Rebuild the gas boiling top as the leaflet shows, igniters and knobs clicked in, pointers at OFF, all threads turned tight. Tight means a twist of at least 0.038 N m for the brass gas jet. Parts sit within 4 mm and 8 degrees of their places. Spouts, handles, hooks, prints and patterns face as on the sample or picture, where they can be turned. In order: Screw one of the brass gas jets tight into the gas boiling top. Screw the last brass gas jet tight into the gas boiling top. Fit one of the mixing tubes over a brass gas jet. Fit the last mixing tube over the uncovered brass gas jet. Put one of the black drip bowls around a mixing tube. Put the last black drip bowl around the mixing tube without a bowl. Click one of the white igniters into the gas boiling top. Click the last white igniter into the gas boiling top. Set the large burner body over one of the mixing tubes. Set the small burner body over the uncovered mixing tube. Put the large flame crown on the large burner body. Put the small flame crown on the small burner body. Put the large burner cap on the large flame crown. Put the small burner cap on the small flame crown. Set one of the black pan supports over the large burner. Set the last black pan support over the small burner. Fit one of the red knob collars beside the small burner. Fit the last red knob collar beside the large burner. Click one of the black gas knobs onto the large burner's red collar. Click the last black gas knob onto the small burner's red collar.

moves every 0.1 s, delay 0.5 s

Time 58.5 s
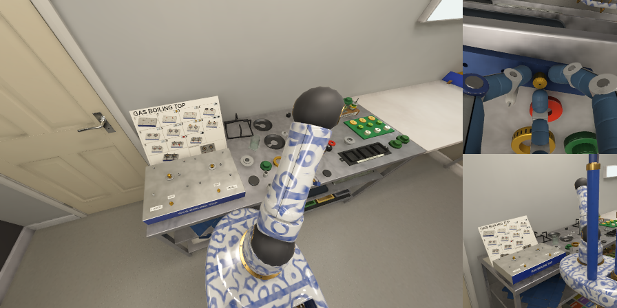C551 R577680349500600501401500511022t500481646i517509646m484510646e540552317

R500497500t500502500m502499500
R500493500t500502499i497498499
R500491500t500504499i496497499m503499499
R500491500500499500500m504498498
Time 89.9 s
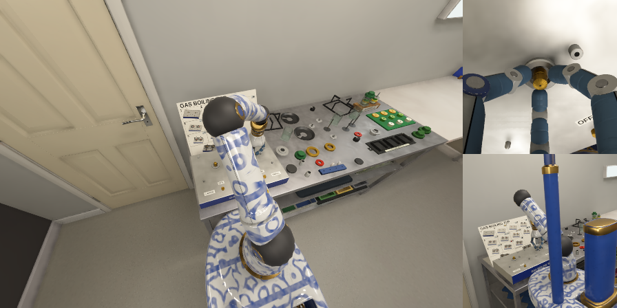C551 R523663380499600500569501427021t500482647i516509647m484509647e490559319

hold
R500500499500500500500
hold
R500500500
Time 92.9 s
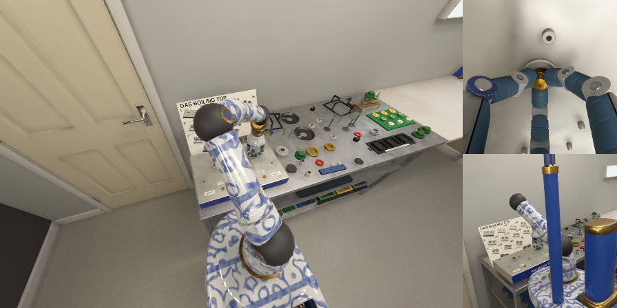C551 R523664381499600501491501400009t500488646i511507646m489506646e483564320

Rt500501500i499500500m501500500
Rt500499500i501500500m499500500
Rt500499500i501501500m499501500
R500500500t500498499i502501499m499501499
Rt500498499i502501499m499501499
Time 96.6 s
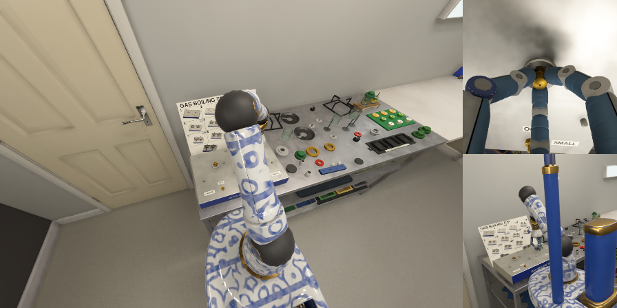C551 R523663381500600500600500491012t500486647i512507647m488507647e497555318

R500499500500542500500
R500499500500544500500
R500499500500544500500
R500499500500544500500
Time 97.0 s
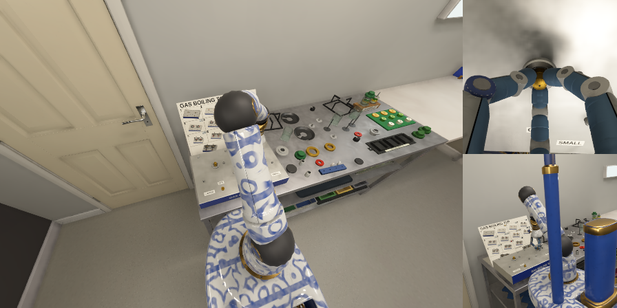C551 R523663381500600500599500485009t500487646i511506646m489506646e496555318

R500499500500544500500
R500499500500544500500e484512503
R500499500500539500500
R500499500500530500500
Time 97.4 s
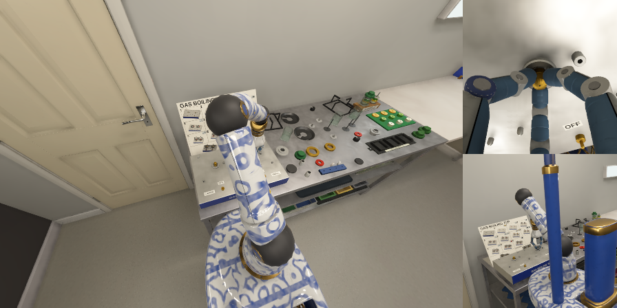C551 R523663381500600501570501429009t500487646i511506646m489506646e491558319

R500499500500519500500
R500499500500508500500
hold
hold
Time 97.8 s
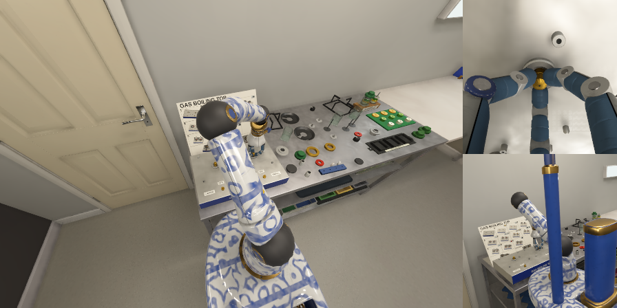C551 R523663380500600500510500400009t500487646i511506646m489506646e484563320

Rt500507496i490494494m509494494
Rt500501500i499500500m501500500
Rt500499500i501500500m499500500
Rt500499500i501501500m499501500
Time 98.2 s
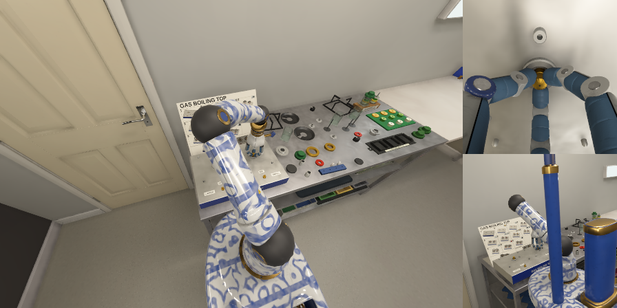C551 R523664380500600500479500402009t500487646i511506646m490507646e482565321

Rt500498499i501501499m498501499
Rt500497499i502501499
Rt500497500m498501500
Ri502501500m497501500
R501500500500495500500
R501500500500486500500i502501501
R500500500500475500500t500499501m499500501
R499500499500464500500m499500501
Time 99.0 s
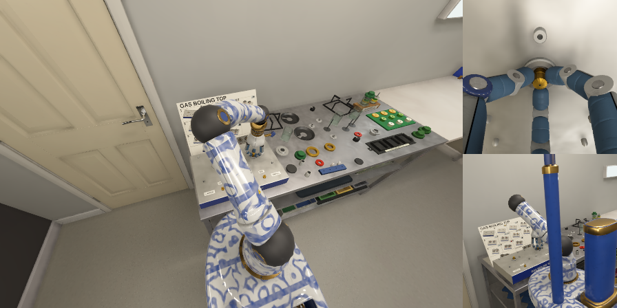C551 R523663381500600500479500402015t500484646i514508646m487508646e482565321

R500499499500458500500t500499500
R501499500500456500500
R500500500500456500500
R500500500500456500500e512493498
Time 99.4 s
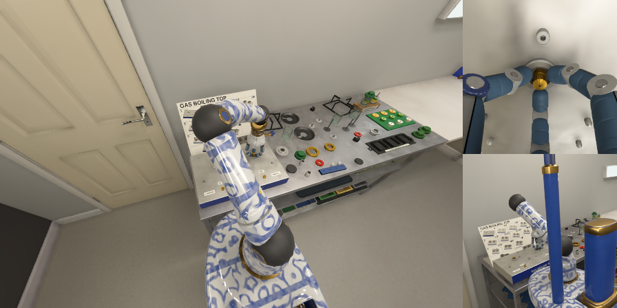C551 R524663381500600500489500401020t500482646i515509646m485509646e483564321

R500499500500456500500
R500499500500456500500
R500499500500461500500
R500500500500470500500
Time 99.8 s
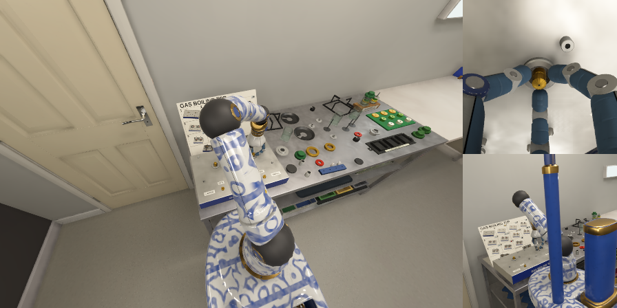C551 R523663380500600500540501408022t500481647i516509647m484509647e488560320

R500500500500481500500
R500500500500492500500
hold
hold
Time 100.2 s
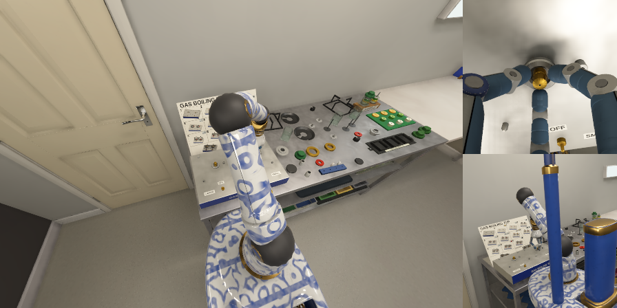C551 R523663381500600501592500462022t500481646i516509647m484509647e494556319

Rt500502500i497499500m503498500
Rt500504500i495498500m505497500
Rt500504500
Rt500504501i495497500m505497500
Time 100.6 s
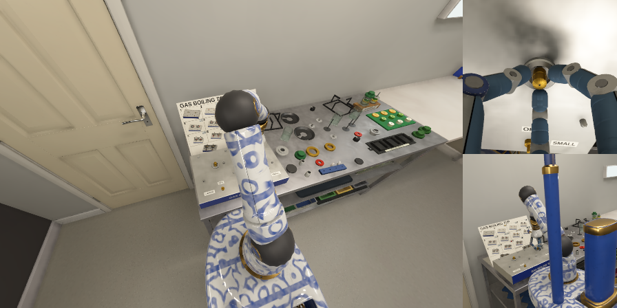C551 R523663381500600501600500492022t500481646i516509647m484509647e497555318

Rt500504500i495497499m505497499
Rt500501500i498499499m502499499
Rt500506497i491495495m509495495
Rt500512493i484491489m516491489
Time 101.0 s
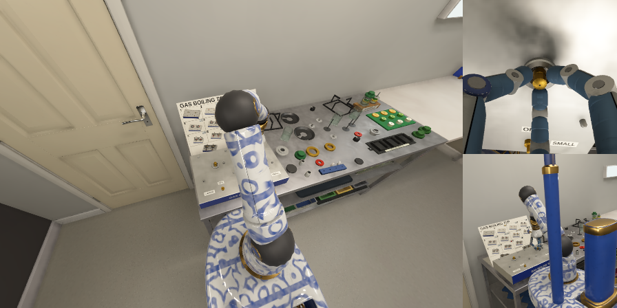C551 R523663381500600501600500492015t500484646i513508647m487508647e497555318

R500500500500502500500t500516491i479488486m521488486
R500499500500510501500
R500499500500519501500
R500499500500531500500
R500499500500540500500
R500499500500543500500
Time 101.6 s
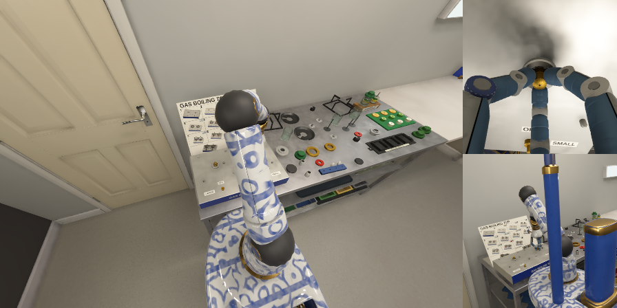C551 R523663381500600501600500492010t500487646i511506647m489506647e497555318

R500499500500544500500i478491487m517486487e482510502
R500499500500544500500i477494487m516484488
R501499500500545500500t500513493i478497488m513483489
R500499500500544500500t500510495i482501492m507483492
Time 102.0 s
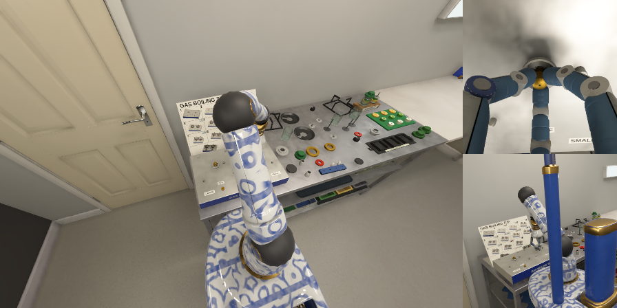C551 R523663380499600500593501464009t500487646i511505646m490507646e495556319

R500499500500542500500t500511494i481503492m508481491
R499499499500535500500i483505493m506479491
R499499500500525500500t501512494i481505492m507477490
R498499500499513500500t501513493i481504491m509475488
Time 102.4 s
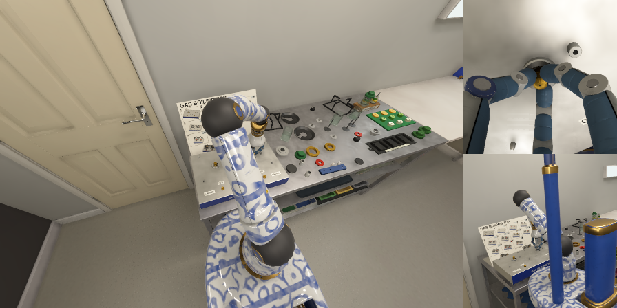C551 R523663380499600501550501414009t500488646i513501646m493510646e488560319

Rt501515492i479502490m510473486
R497499501500501500500t501515491i480501490
R497499501t501515491i481502490
Rt501516491i481503491
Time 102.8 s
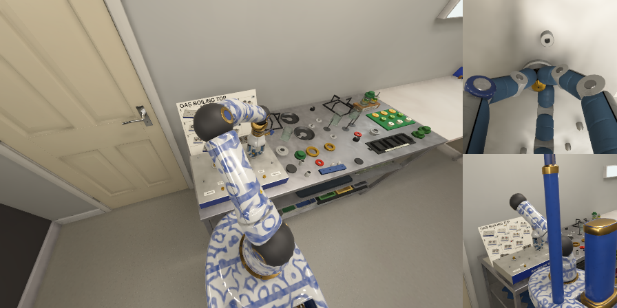C551 R524663380499600501491501400008t500488646i510500645m494512646e483564320

Rt501512494i487498494m510481490
Rt500504498i495501498m504494497
R497498501t500499500i500501500m499500500
Rt500499500i500501500m498500500
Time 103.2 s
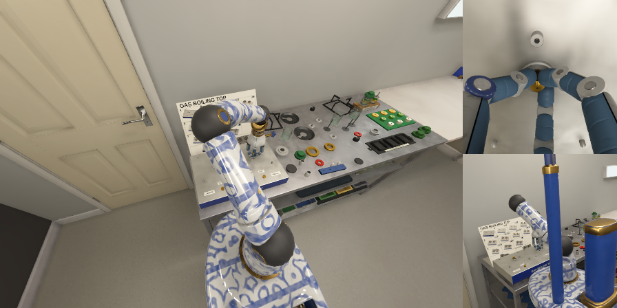C551 R524663380500600500479500402006t500487646i508502645m494511646e481565321

Rt500498500i500501499m497500500
Rt500498500i500502499m497500500
R499498500t500494500i503505499m492501500
R500491500t500490500i509510500m487502500
R504484499t500492500i510510500m489501500
R518481494500499500500i507506501m492500501
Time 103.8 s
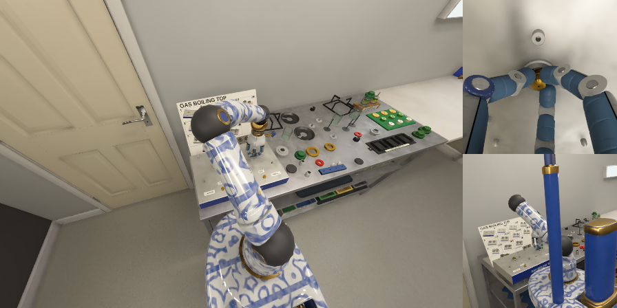C551 R524663380500600500478500402011t500486646i511502646m495513646e481565320

R534482491500498500500i502502501m496499501
R545489488500497500500
R549496486m499499500
R551500485500498500500
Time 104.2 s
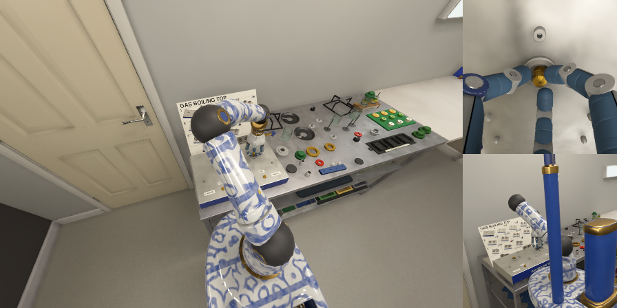C551 R524661381500600501479500402022t500479646i516507645m486514646e482564320

R552503486500497500500
R552506486
R551508486500498499500e527507516
R550509486500497499500
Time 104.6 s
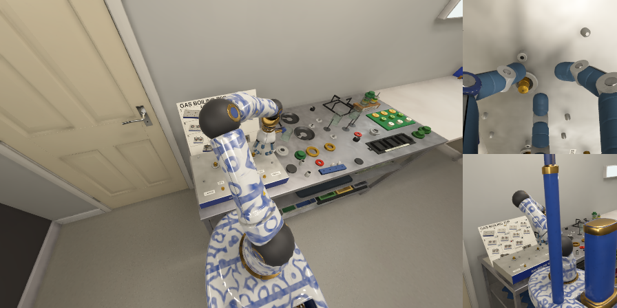C551 R534655378500600501481501402035t500475646i522513646m479513647e489560320

R550511486
R550514486500498499500
R548517487500497499500
R543520488
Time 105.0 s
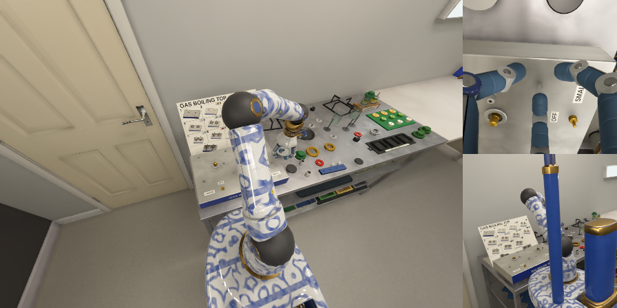C551 R557655371499600501484501401034t500475646i522513646m478513647e502559325

R536522490500499500500
R523520494
R510516497501499499500
R502509499
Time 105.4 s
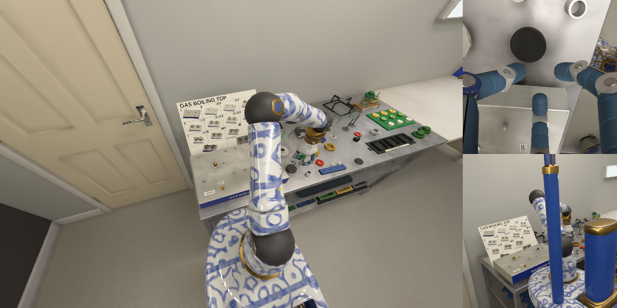C551 R582661364499600501488501401034t500475646i522513646m478513647e516563332

hold
hold
hold
R499504500
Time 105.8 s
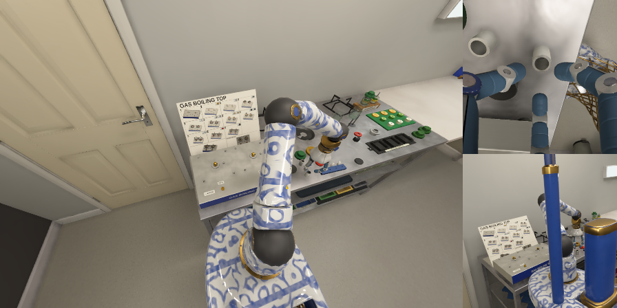C551 R597670360499600500490500400034t500475646i522513646m478513647e530570336

R499509500499500500500
R500513501
R500516501
R500514500
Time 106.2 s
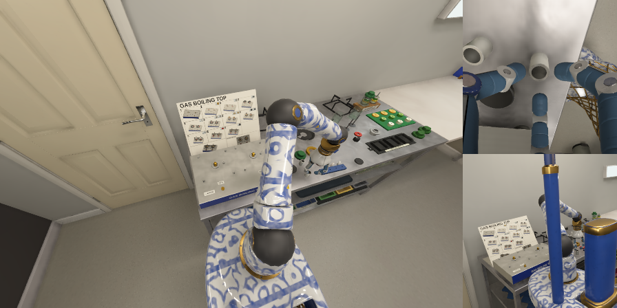C551 R598673360500600501491501400034t500475646i522513646m478513647e531571337

R500509499
R500504499
R500501500
hold
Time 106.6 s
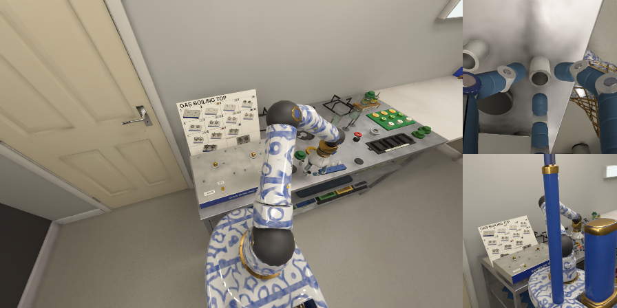C551 R598677360500600500491500400034t500475646i522513646m478513647e531573338

hold
Rt500502500i498498500m502499500
Rt500504500i496497500m504497500
hold
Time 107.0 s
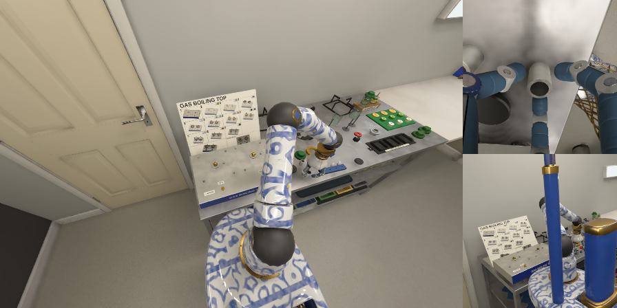C551 R598681360500600500491500400034t500475646i522513646m478513647e532575339

Rt500504500i496498500m504497500
Rt500504500i496498500m505498500
Rt500504500i496498500m505498500
Rt500502501i499500500m501500500
Rt500503498i494497497m505497497
Rt500507496i489494494m511494494
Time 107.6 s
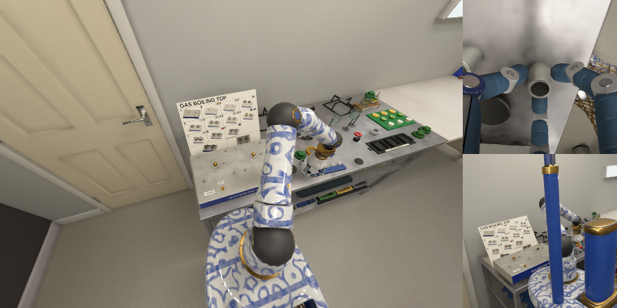C551 R598681360500600500491500400026t500479646i518510647m482510647e532575339

Rt500510495i486492492m515491492
R500498500m514492493
R500492499
R499484500
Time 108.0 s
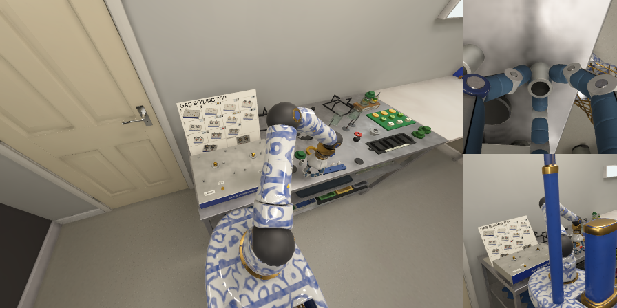C551 R598681360500600500491500400022t500481647i517510647m484509647e532575339

R493472500500498500500
R485463501500496500500
R474463501500493500500e473476485
R464468501500491500500
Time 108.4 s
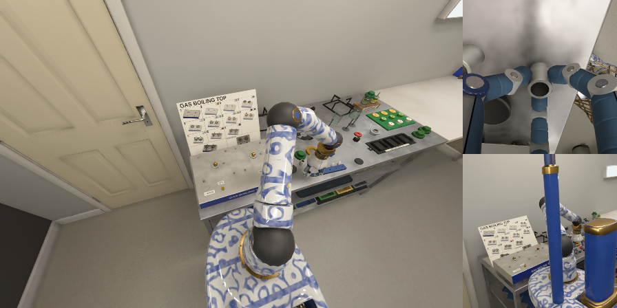C551 R598680360500600500491500400019t500482646i516509646m485508646e532575339

R457475502499490500500
R453480502499489501500
R451485502500489501500
R450489502500489500500
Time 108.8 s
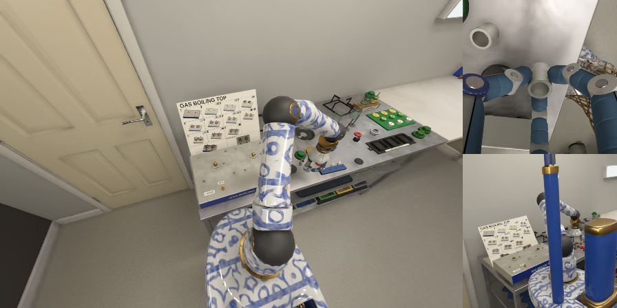C551 R593667360500600501495501400019t500482646i516509646m485508646e528568335

R450492501499488500500
R449494502499488501500
R450495502499489501500
R450496502500489501500
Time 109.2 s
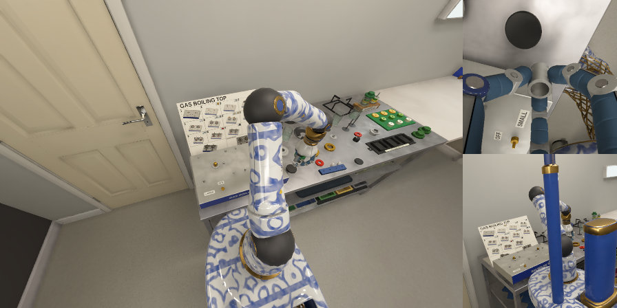C551 R574657361500600501511501401019t500482646i516509646m485508646e513558326

R449498502500488501500
R449499502499488501500
R449499502499489500500
R450499502500489500500
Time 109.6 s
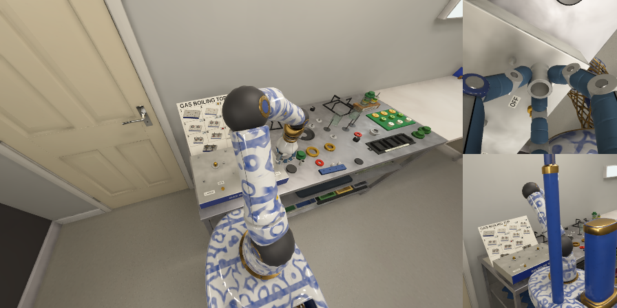C551 R554654362500600501527500404019t500482646i516509646m485508646e501551314

R450499502500488501500
R450500502500488501500
R450500502500489501500e484503488
R449500502500488501500
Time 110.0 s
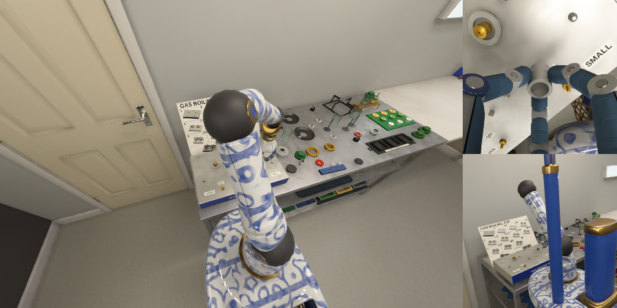C551 R529653363500600500546500411019t500482646i516509646m485508646e493548305

R449501502500488501500
R451501502500489501500
R454502501500489500500
R458503501500490500500
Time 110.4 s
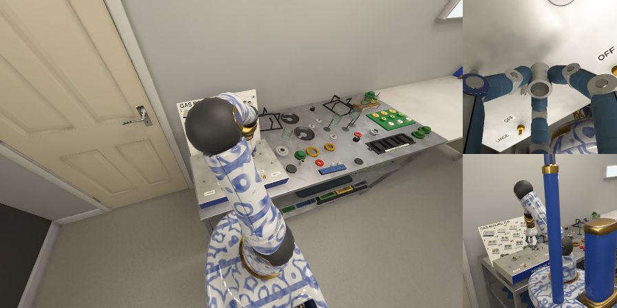C551 R506652363500600500561500421019t500482646i516509646m485508646e487547298

R471505501500492501500
R484506501500495501500
R494503501
hold
